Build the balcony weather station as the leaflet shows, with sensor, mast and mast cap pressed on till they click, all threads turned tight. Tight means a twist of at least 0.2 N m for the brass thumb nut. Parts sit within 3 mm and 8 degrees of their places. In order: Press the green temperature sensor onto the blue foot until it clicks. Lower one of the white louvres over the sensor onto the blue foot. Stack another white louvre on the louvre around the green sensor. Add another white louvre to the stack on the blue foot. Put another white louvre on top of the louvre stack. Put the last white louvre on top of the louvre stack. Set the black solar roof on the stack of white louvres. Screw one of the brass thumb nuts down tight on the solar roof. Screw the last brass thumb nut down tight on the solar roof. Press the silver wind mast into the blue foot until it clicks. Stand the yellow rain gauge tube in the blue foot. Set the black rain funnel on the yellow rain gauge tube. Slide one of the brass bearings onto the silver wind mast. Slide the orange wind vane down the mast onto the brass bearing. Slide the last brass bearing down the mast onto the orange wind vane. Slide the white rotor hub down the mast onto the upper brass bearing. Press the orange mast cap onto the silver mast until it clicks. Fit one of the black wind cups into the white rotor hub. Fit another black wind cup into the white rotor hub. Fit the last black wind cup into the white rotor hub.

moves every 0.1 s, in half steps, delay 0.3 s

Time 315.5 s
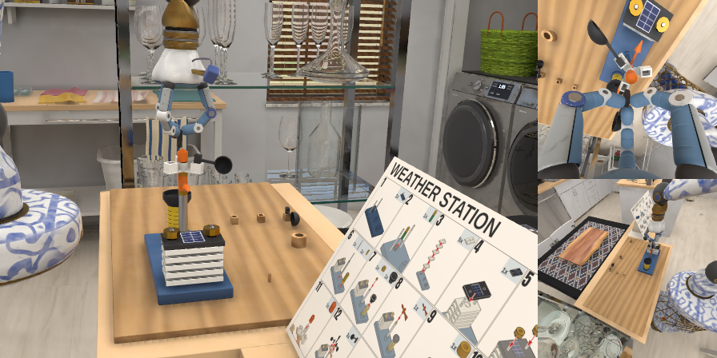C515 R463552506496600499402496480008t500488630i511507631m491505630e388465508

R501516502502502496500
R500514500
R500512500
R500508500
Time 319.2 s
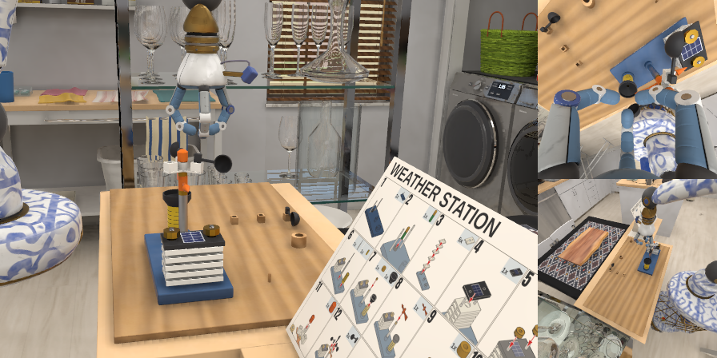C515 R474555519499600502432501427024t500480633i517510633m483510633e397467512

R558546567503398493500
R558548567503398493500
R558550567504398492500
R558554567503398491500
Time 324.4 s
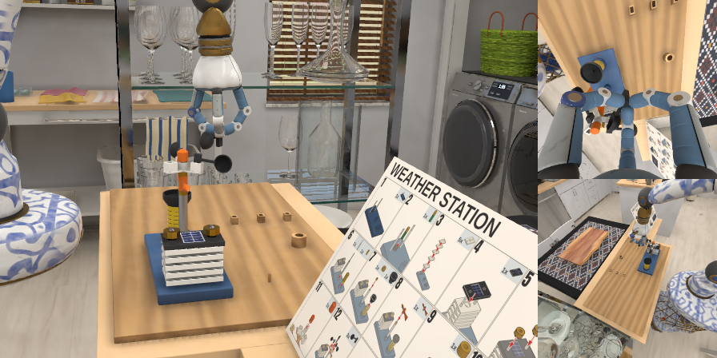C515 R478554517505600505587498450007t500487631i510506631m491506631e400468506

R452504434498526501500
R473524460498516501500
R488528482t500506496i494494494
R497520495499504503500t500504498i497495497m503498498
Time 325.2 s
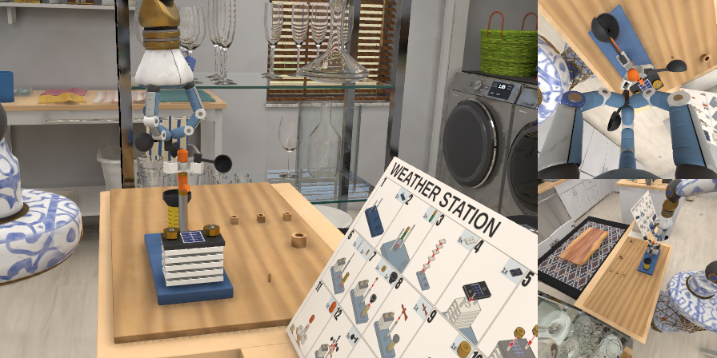C515 R462552494505600503566499425008t500487631i510506631m491506631e381464506

hold
R504508502498496501500
R507516503498496504500
R507518503498496504500
R504516502498496504500
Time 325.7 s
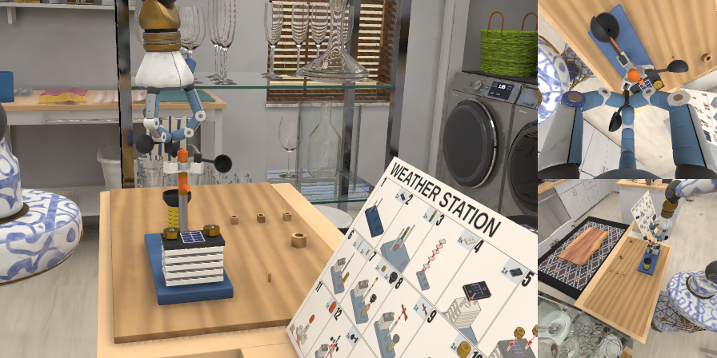C515 R461553494504600502566499425008t500487631i510505631m491506631e382464506

R500514500
R502510499
R500508500
hold
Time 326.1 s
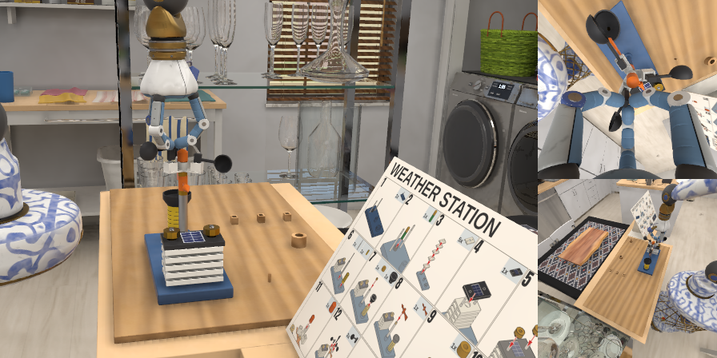C515 R462556495501600501568500427008t500487631i510505631m491506631e386464505

Ri496496496m502497498
hold
hold
R500488500
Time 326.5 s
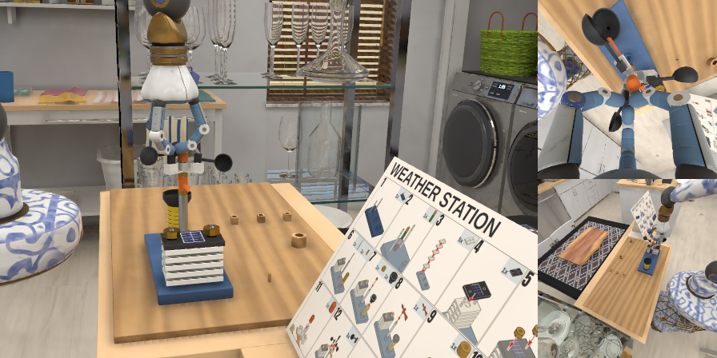C515 R463558495501600501569500427008t500487631i510505631m491506631e386465505

R500478500
R500478500
R500484500
R500490500
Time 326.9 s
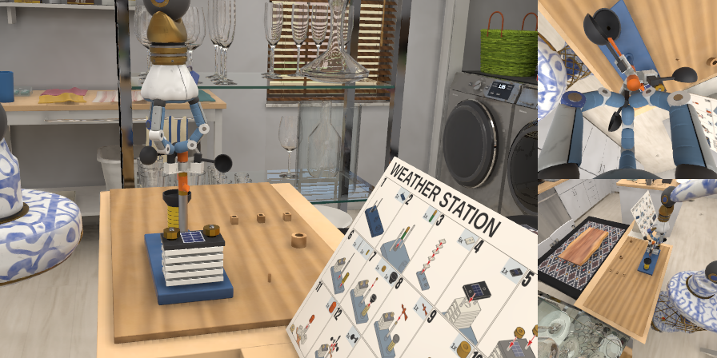C515 R462557495501600501569500427008t500487631i510505631m491506631e386464505

R500494500
hold
hold
hold
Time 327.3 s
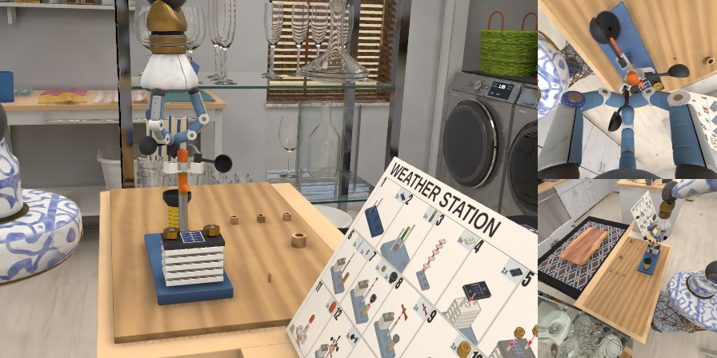C515 R462554495501600501569500427008t500487631i510505631m491506631e385464505

R501510497503502498500t500504497m501497499
R501518497
R499518498503500498500
R500514500
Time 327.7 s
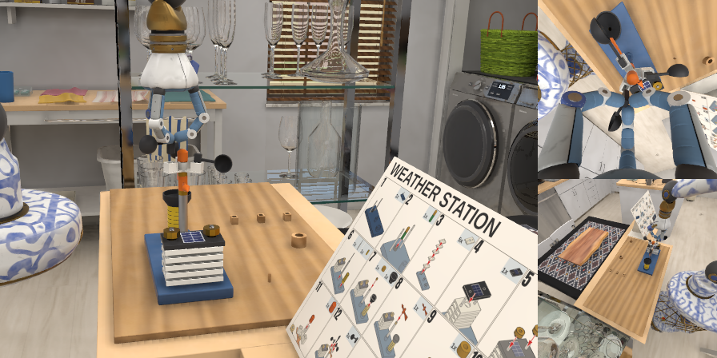C515 R463554495502600501568500427008t500487631i510505631m491506631e385464505

R500510500
R500506500
hold
hold
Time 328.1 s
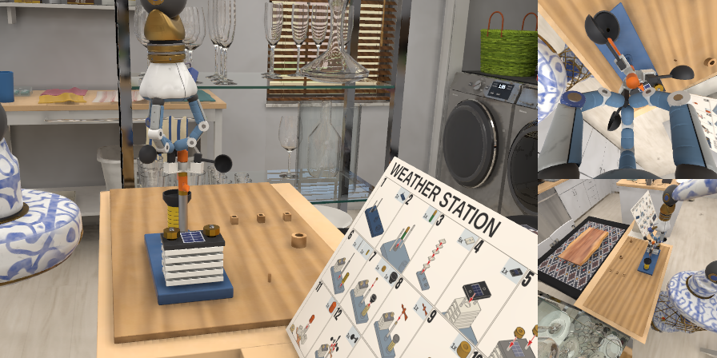C515 R463557495503600503568500427008t500487631i510505631m491506631e385464505

R500488500
R500478500
R498478501
R500484500
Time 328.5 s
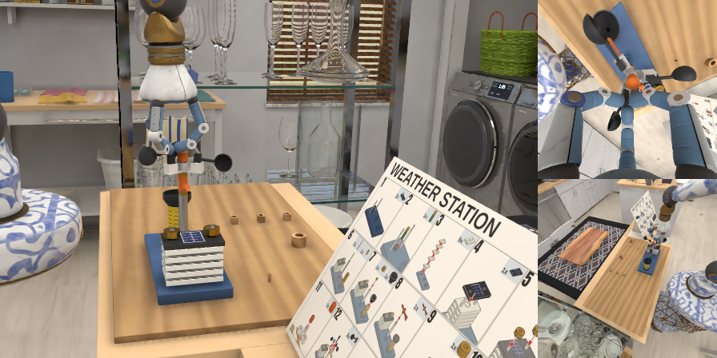C515 R462558495503600503568500427008t500487631i510505631m491506631e385464505

R500490500
R500494500
hold
hold
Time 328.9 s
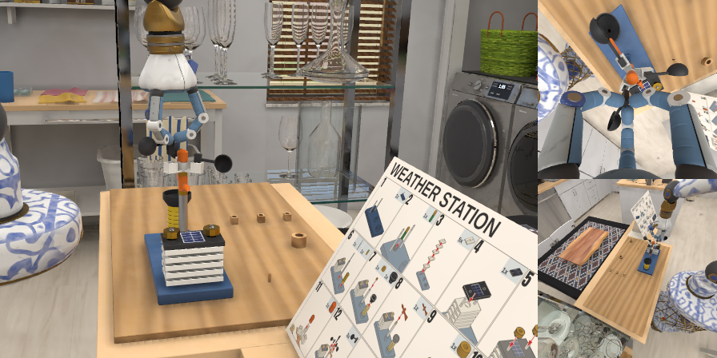C515 R462553495503600503568500427008t500487631i510505631m491506631e384464505

hold
R502508499498498504500
R502516499496496505500
R502518499497496502500
R500514500
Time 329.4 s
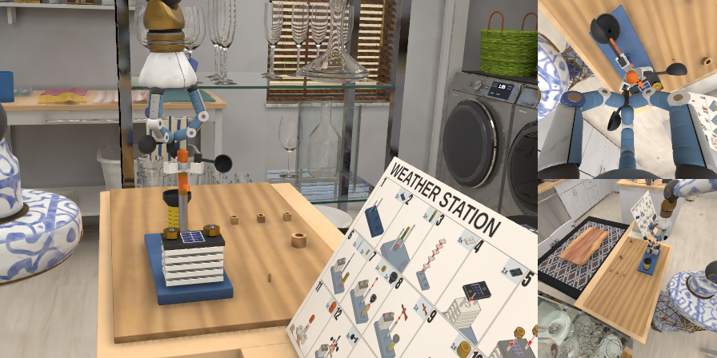C515 R462553495503600503568500427008t500487631i510505631m491506631e384464505

R500512500
R500510500498500501500
R500506500
R500504500
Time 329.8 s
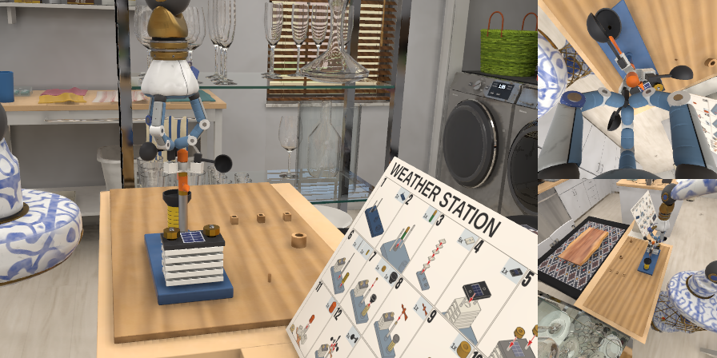C515 R463556494501600501570500428008t500487631i510505631m491506631e386465505

hold
hold
hold
R500508500
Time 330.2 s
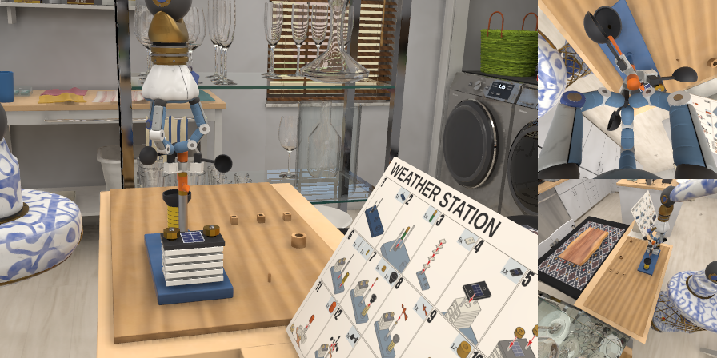C515 R463558495500600500570500428008t500487631i510505631m491506631e387465505

R500516500
R500516500500502500500
R499510498
hold
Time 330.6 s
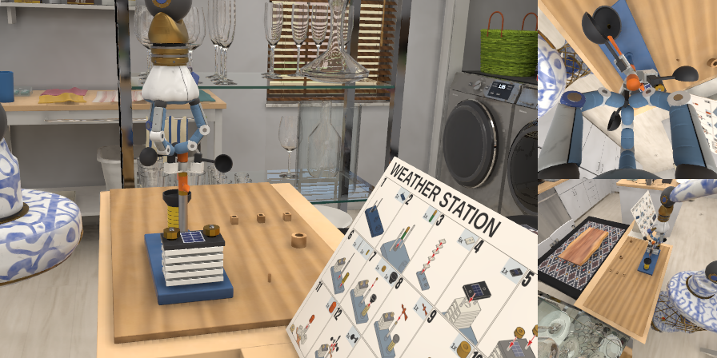C515 R463559495500600500570500428008t500487631i510505631m491506631e387465505

hold
hold
Rt500502499i498498499m501499500
R498498501t500501500i499500500m501500500
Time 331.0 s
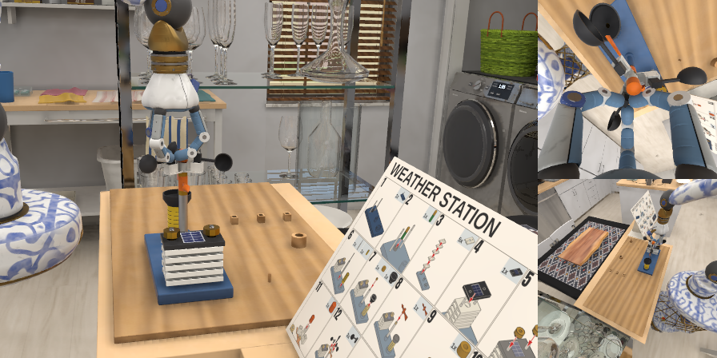C515 R462561494500600500569500428008t500487631i510505631m491506631e388465504

R497496499t500499500i501500500m499500500
R497492499i500500499
R500490500i501500499m499500499
R500490500t500499500i501501500m498501500
Rt500496500i504502500m497502500
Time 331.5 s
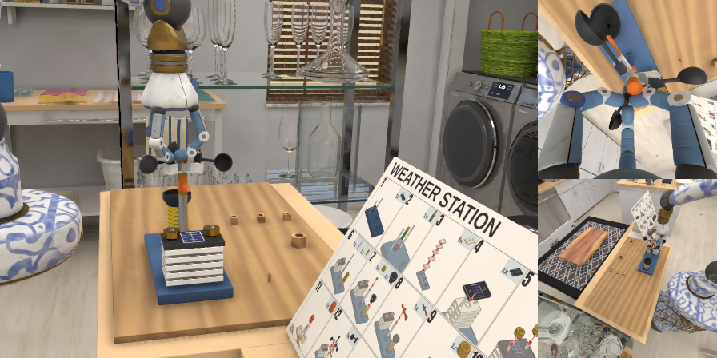C515 R462561494500600500569500428009t500486632i511506631m490506631e388465504

Rt500495499
Rt500498500m496502500
Ri502501501m497502501
R500496500t500500501i501501501m497501501
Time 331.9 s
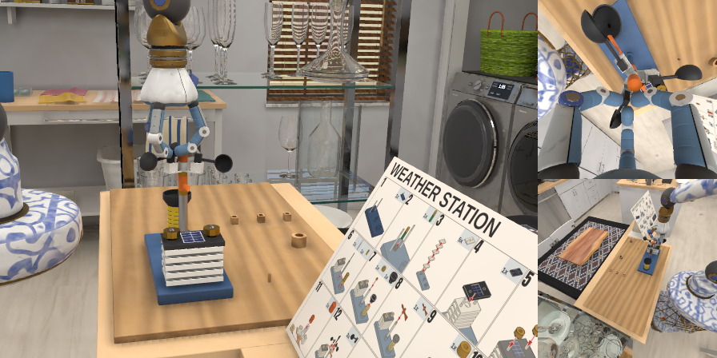C515 R462559494501600500569500428013t500484632i512507631m488507631e387465505

R500478500i501501501m498501501
R498458504t500497501i503502501m497502501
R493442522t500492501i508505501m492505501
R490436541t500488502i511507501m489506501
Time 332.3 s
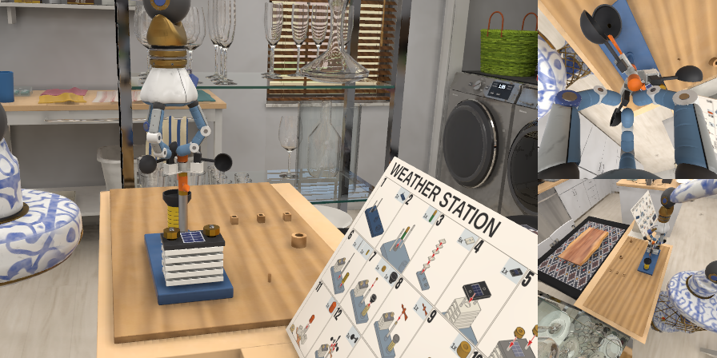C515 R462559494500600500569500428020t500482632i515508632m485509632e387465505

R487444548t500490501
R488458542t500495500i505503500m495503500
R493474529
R495486518t500500499
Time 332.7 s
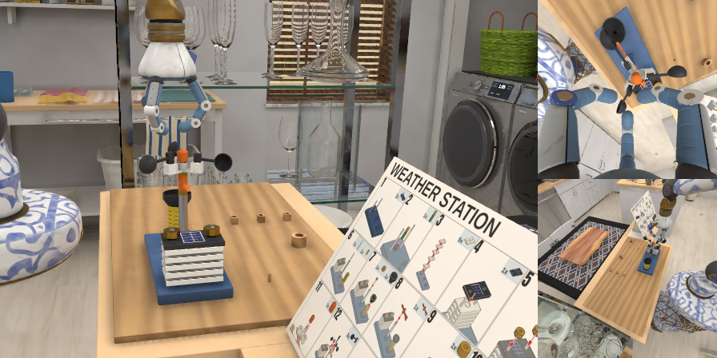C515 R461548499501600500569500428035t500474633i522512633m478513633e381464506

R497494509
R499496506
hold
hold
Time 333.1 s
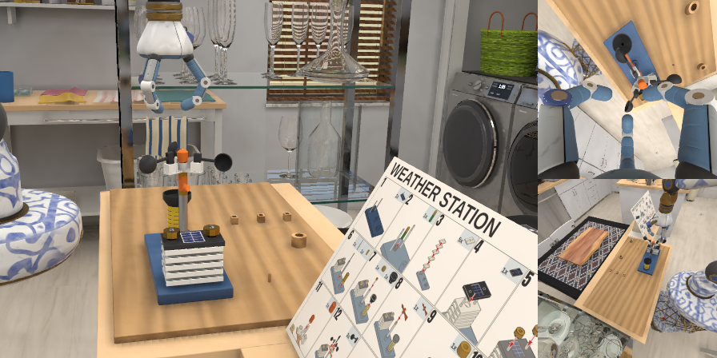C515 R459541506501600500569500428046t500469633i527515633m473516633e378464507

hold
R500496493500478500500
R500496486500454500500
R498504480500430500500
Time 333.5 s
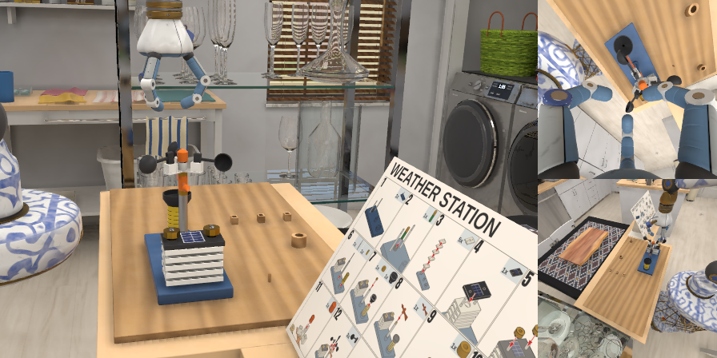C515 R459541506500600500569500428046t500469633i527515633m473516633e378464507

R497514475500414500500
R498522472498408501500
R500528471498406501500
R499532474499406503500
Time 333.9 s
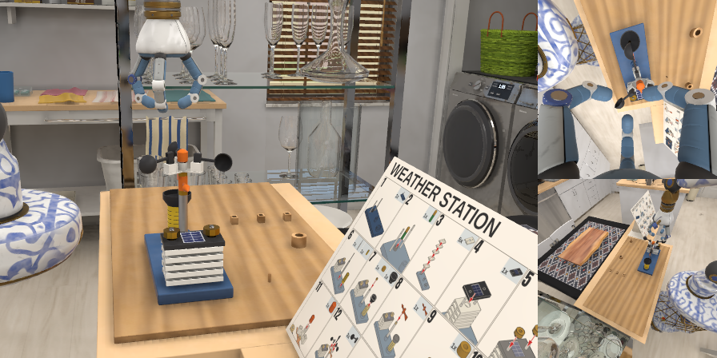C515 R459541503501600501592500460046t500469633i527515633m473516633e377464507

R499536474500410500500
R498538480500430500500
R497536485500452500500
R500528493500476500500
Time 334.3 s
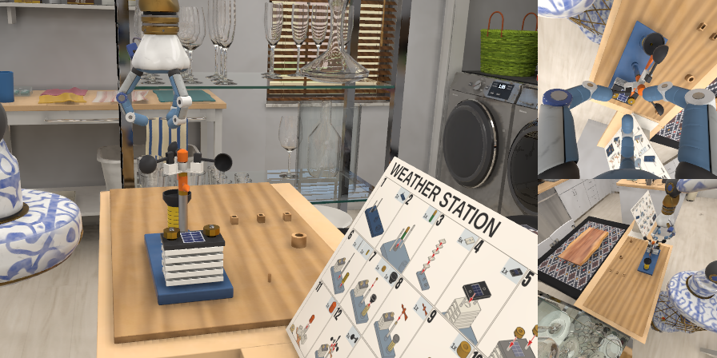C515 R458548497499600501596500529046t500469633i527515633m473516633e379464506

R501516497
R500508500
hold
hold
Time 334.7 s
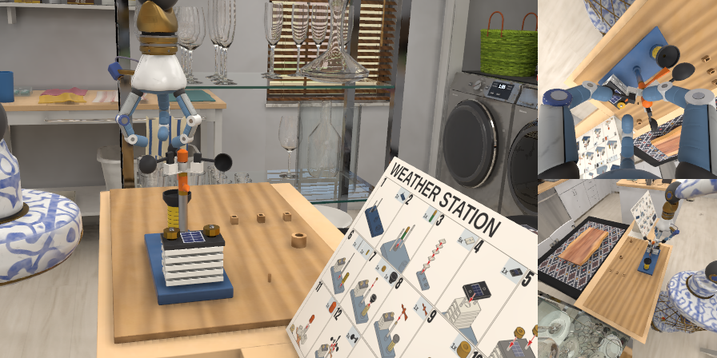C515 R458554494499600502583499556046t500469633i527515633m473516633e382464505

R500500500
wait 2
R500514500
R500530500
R503534501500498500500
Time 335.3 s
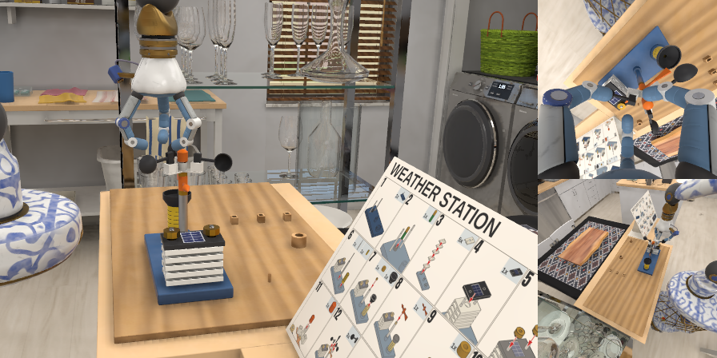C515 R458555495500600502583499555046t500469633i527515633m473516633e382464505

R503528501
R500526500
R497522499
R498516501
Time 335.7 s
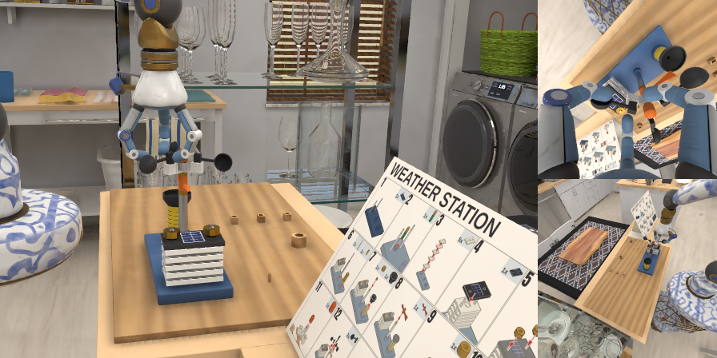C515 R458561495499600502583499556046t500469633i527515633m473516633e384464505

R497508502
R495504503
R495500503
hold
